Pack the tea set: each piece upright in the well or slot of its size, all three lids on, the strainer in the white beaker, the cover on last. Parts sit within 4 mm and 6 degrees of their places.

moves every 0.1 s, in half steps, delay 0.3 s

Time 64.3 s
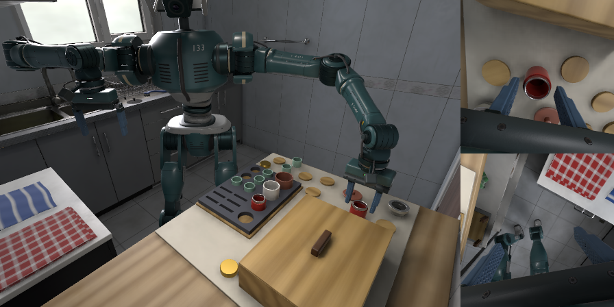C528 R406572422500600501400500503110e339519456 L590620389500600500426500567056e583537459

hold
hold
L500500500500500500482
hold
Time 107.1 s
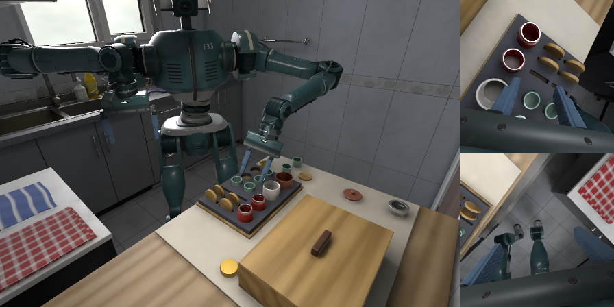C528 R432572411500600501403500476110e358519425 L516605412462589473409471531056e587544482

L565510542551458512500e511486524
L565512542551458510503e508490519
L565512542551458510500
L565514542553458510500
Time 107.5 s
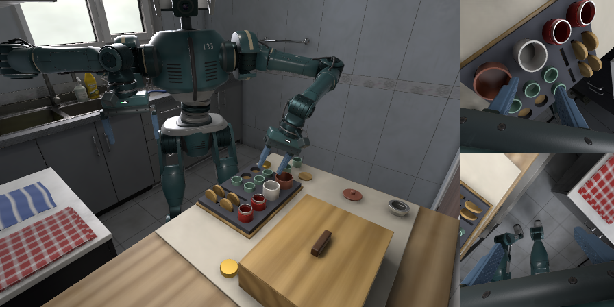C528 R432572411500600501403500476110e358519425 L530606420459591494409459491058e590542487

L565516540553458510500
L563518540551458510500
L565520538549458511500
L562522537549460511500
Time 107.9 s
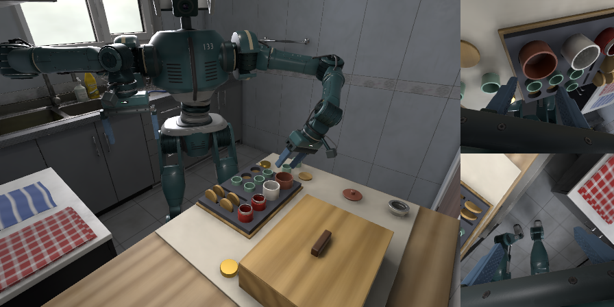C528 R432572411500600501403500476110e358519425 L546609431449584517425466443061e591542492

L560526535549460511500
L551530529540466508500
L534532520527478505500
L518526511515488503500
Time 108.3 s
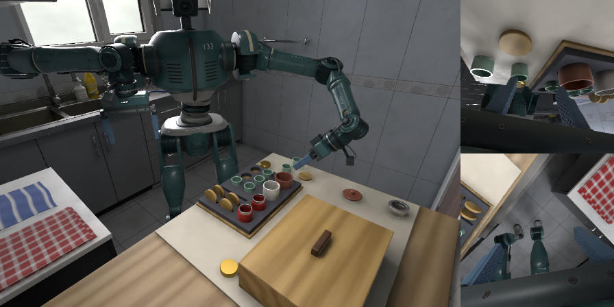C528 R432572411500600501403500476110e358519425 L558613438436572527448485416061e591544493

L507516505
hold
hold
hold
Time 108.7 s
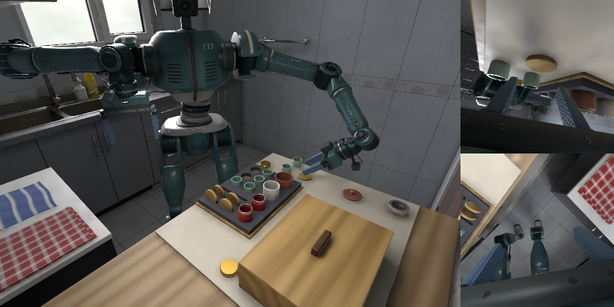C528 R432572411500600501403500476110e358519425 L565619442429564529462500408061e590548491

L500508500502500500500
L500520500
L498530498502500498500
L498534498
L500524500500500500500
